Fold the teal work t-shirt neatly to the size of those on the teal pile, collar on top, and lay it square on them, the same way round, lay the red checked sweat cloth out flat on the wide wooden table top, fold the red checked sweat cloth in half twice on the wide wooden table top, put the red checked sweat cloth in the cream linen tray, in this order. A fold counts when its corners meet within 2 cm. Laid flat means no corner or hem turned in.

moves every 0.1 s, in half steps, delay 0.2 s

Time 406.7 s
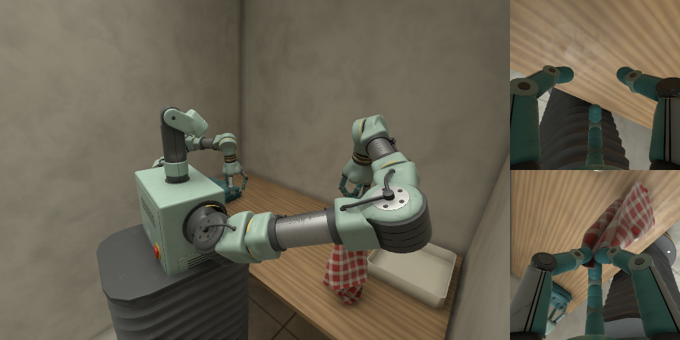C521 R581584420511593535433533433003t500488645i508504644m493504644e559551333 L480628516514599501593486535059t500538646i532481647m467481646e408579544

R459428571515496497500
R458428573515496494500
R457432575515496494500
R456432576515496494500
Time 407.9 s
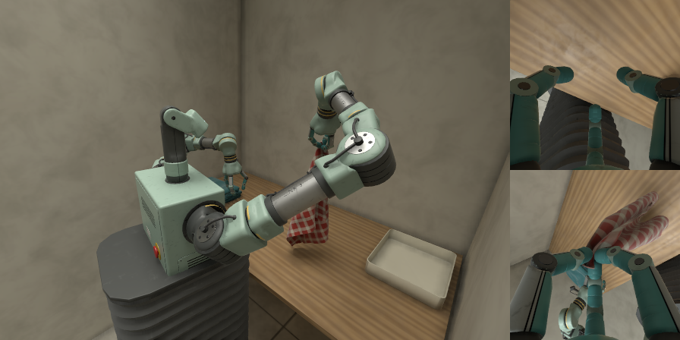C521 R562553457515582555440552439003t500488645i507504644m493504644e556535360 L480628516514599501593486535059t500538646i532481647m467481646e408579544

R490488515
R494492506503500499500
R498496499
hold
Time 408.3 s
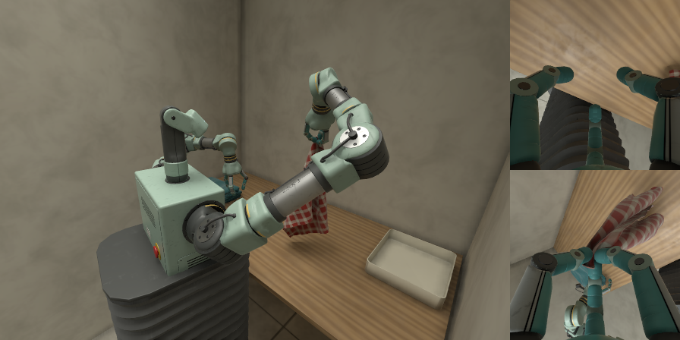C521 R559550462515580558441554440003t500488645i507504644m493504644e555533364 L480628516514599501593486535059t500538646i532481647m467481646e408579544

hold
hold
hold
R501498494
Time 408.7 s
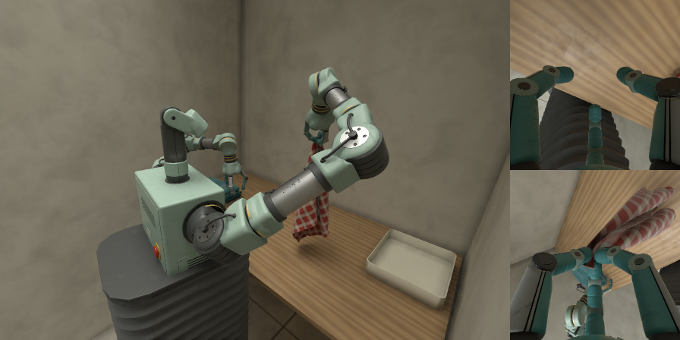C521 R559550462515580558441554440003t500488645i507504644m493504644e555533364 L480628516514599501593486535059t500538646i532481647m467481646e408579544

hold
hold
R498498495
hold
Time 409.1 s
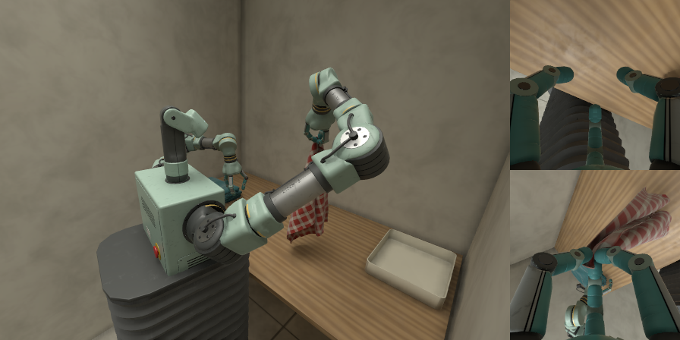C521 R560550462515580558441554440003t500488645i507504644m493504644e555533364 L480628516514599501593486535059t500538646i532481647m467481646e408579544

Rm509495495
hold
hold
hold
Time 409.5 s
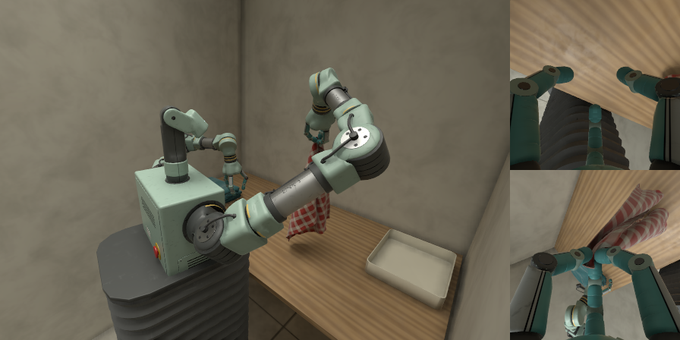C521 R560550462515580558441554440003t500488645i507504644m493504644e555533364 L480628516514599501593486535059t500538646i532481647m467481646e408579544

hold
hold
hold
hold
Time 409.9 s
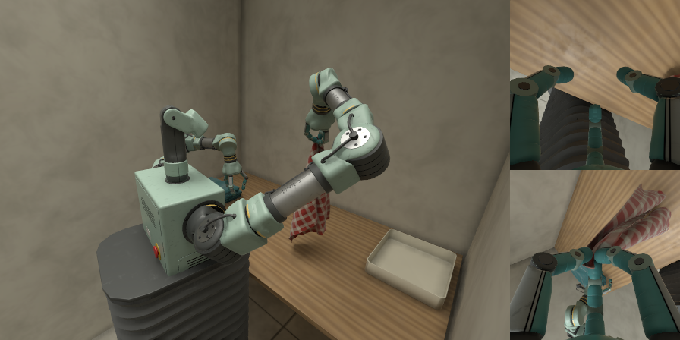C521 R560550462515580558441554440003t500488645i507504644m493504644e555533364 L480628516514599501593486535059t500538646i532481647m467481646e408579544

hold
hold
hold
hold
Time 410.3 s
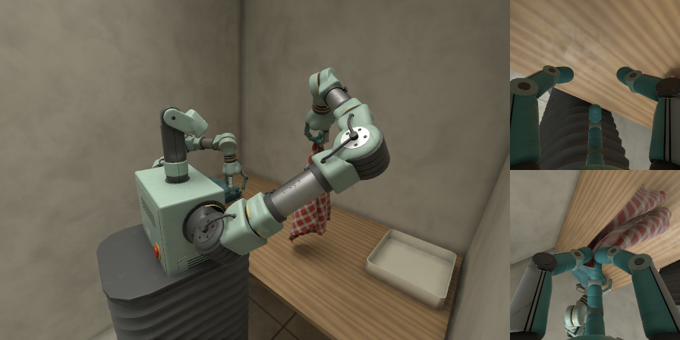C521 R560550462515580558441554440003t500488645i507504644m493504644e555533364 L480628516514599501593486535059t500538646i532481647m467481646e408579544

hold
hold
hold
hold
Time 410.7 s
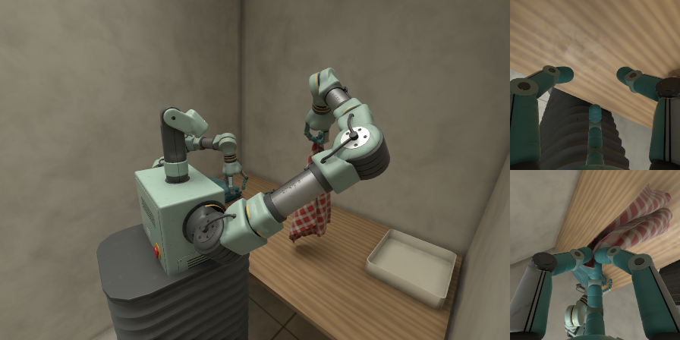C521 R560550462515580558441554440003t500488645i507504644m493504644e555533364 L480628516514599501593486535059t500538646i532481647m467481646e408579544

hold
hold
hold
hold
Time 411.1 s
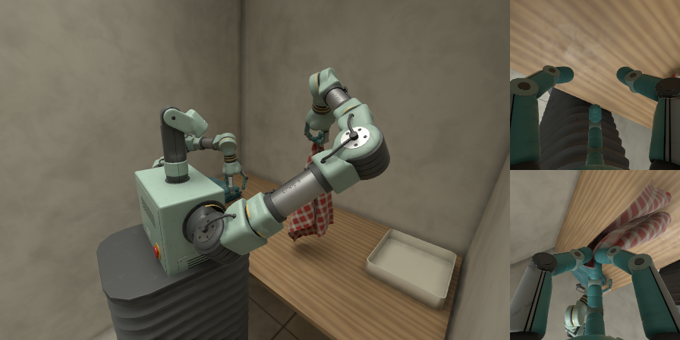C521 R560550462515580558441554440003t500488645i507504644m493504644e555533364 L480628516514599501593486535059t500538646i532481647m467481646e408579544

hold
hold
hold
hold
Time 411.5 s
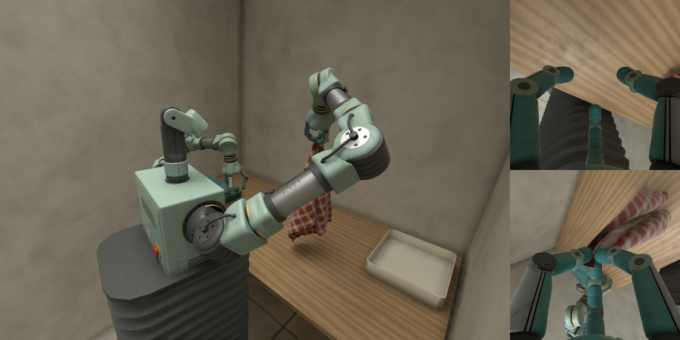C521 R560550462515580558441554440003t500488645i507504644m493504644e555533364 L480628516514599501593486535059t500538646i532481647m467481646e408579544

hold
hold
hold
hold
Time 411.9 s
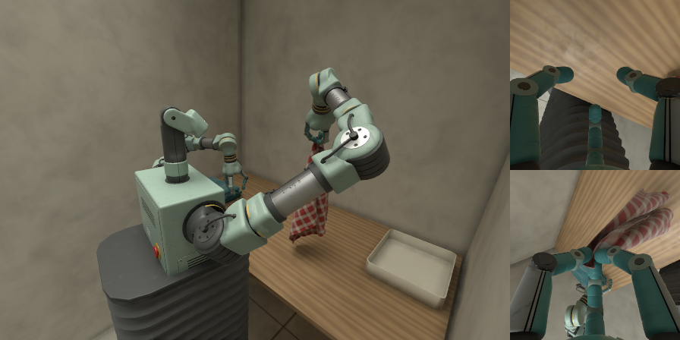C521 R560550462515580558441554440003t500488645i507504644m493504644e555533364 L480628516514599501593486535059t500538646i532481647m467481646e408579544

hold
hold
hold
hold
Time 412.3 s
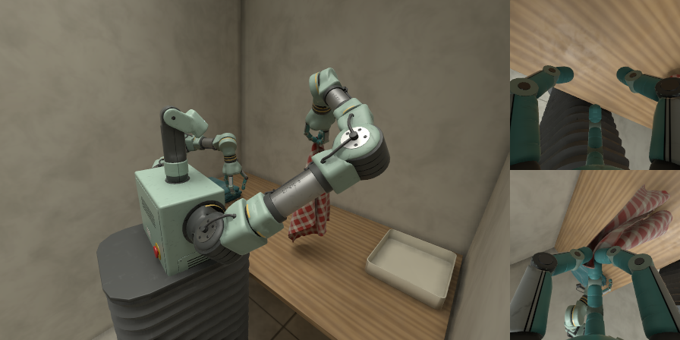C521 R560550462515580558441554440003t500488645i507504644m493504644e555533364 L480628516514599501593486535059t500538646i532481647m467481646e408579544

hold
hold
hold
hold
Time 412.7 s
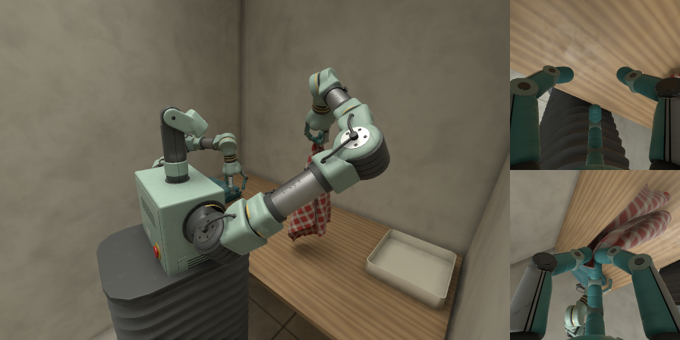C521 R560550462515580558441554440003t500488645i507504644m493504644e555533364 L480628516514599501593486535059t500538646i532481647m467481646e408579544

hold
hold
hold
hold
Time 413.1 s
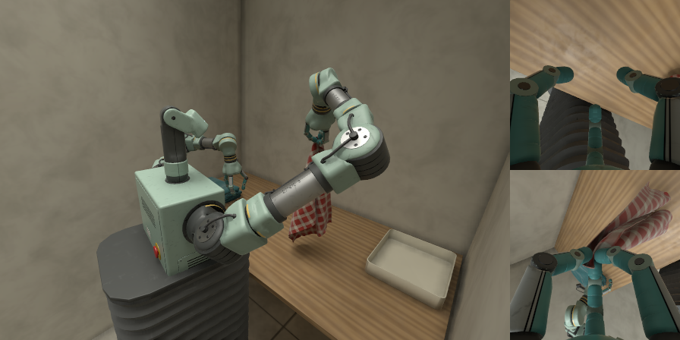C521 R560550462515580558441554440003t500488645i507504644m493504644e555533364 L480628516514599501593486535059t500538646i532481647m467481646e408579544

hold
hold
hold
hold
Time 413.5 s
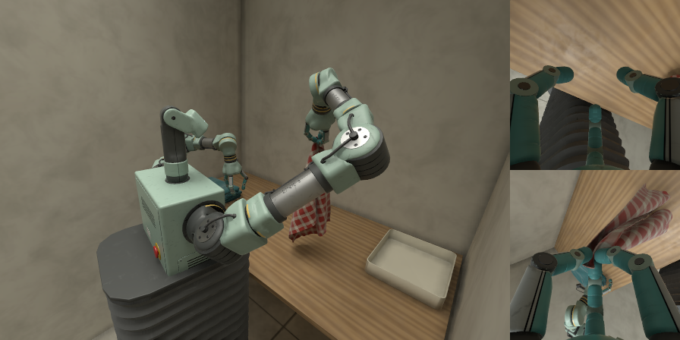C521 R560550462515580558441554440003t500488645i507504644m493504644e555533364 L480628516514599501593486535059t500538646i532481647m467481646e408579544

hold
hold
hold
hold
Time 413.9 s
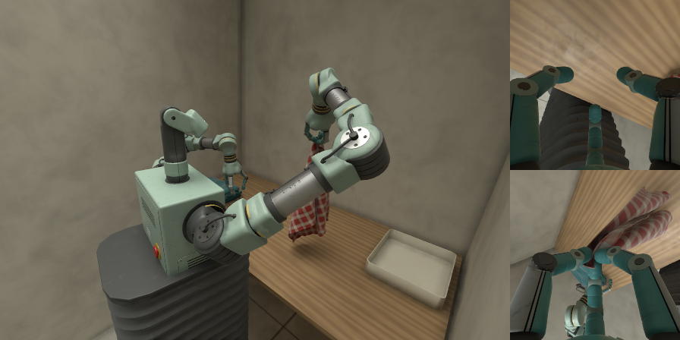C521 R560550462515580558441554440003t500488645i507504644m493504644e555533364 L480628516514599501593486535059t500538646i532481647m467481646e408579544

hold
hold
hold
hold
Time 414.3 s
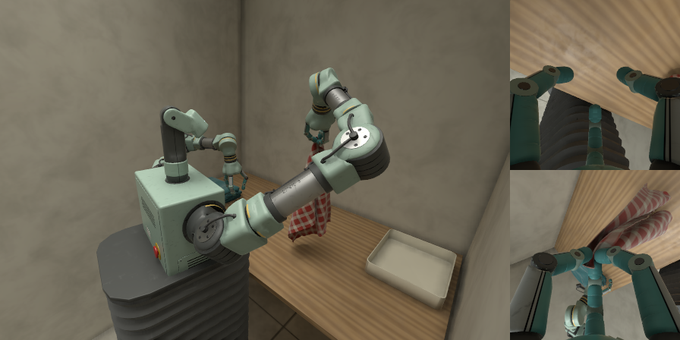C521 R560550462515580558441554440003t500488645i507504644m493504644e555533364 L480628516514599501593486535059t500538646i532481647m467481646e408579544

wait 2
L504498497501504498500
L509498496500508496500
L516498495500514491500
L523500495500520488500
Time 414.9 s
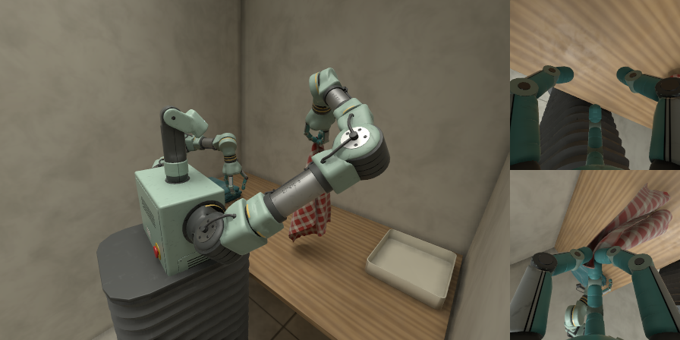C521 R560550462515580558441554440003t500488645i507504644m493504644e555533364 L480628516514599501593486535059t500538646i532481647m467481646e408579544

L531500494500526484500
L535500494501530482500
L542502493500536479500
L547502494501540478500
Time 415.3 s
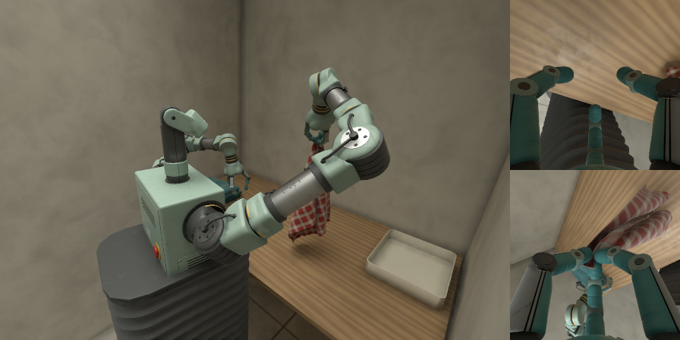C521 R560550462515580558441554440003t500488645i507504644m493504644e555533364 L484628515520598499595481525059t500538646i532481647m467481646e408580544

L550502491500542475500
L552502492500542475500
L552504492498542474500
L552504492500544475500
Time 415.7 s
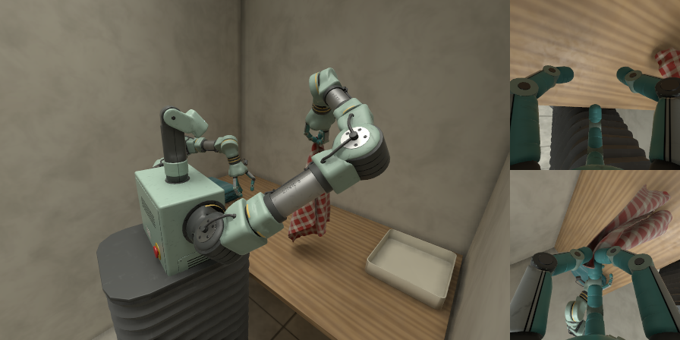C521 R560550462515580558441554440003t500488645i507504644m493504644e555533364 L492629514531595494595469504059t500538646i532481647m467481646e409583544

L552504492501544473500
L552502492501544473500
L554502493499542472500
L554502493498542474500
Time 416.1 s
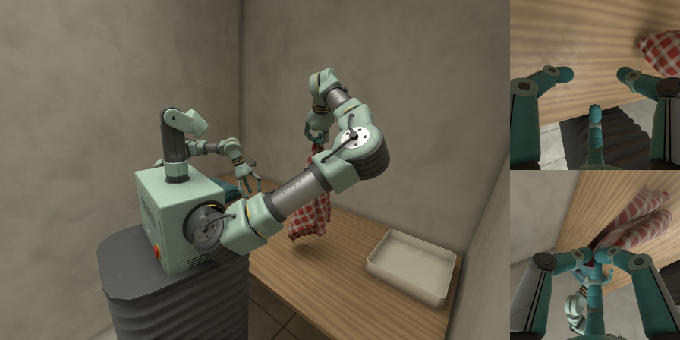C521 R560550462515580558441554440003t500488645i507504644m493504644e555533364 L501629513542589484588456481059t500538646i532481647m467481646e410586544

L554502493500542475500
L554504493500544475500
L554504493500544475500
L553504495500542475500
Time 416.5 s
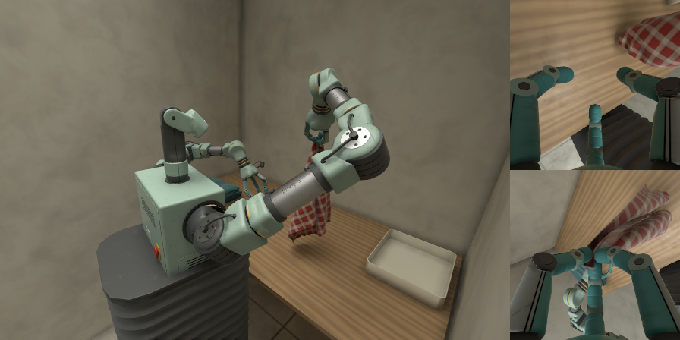C521 R560550462515580558441554440003t500488645i507504644m493504644e555533364 L510630511549582472573443461059t500538646i532481647m467481646e414590545

L554502493501542473500
L554504493501542473500
L554504493501544473500
L554504493500544475500
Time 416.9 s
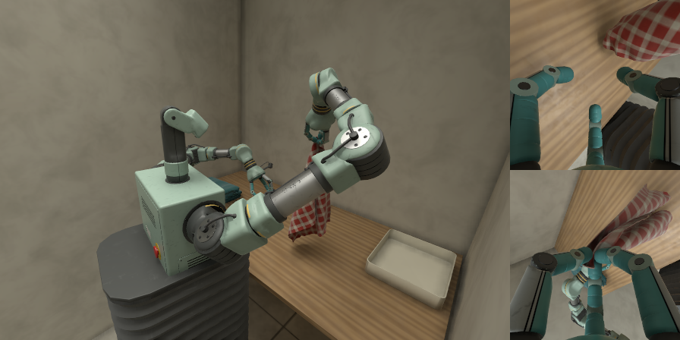C521 R560550462515580558441554440003t500488645i507504644m493504644e555533364 L520631510551575459552434445059t500538646i532481647m467481646e420594544

L554504493500544475500
L554502493500542475500
L552502492500540475500
L547502494499536477500
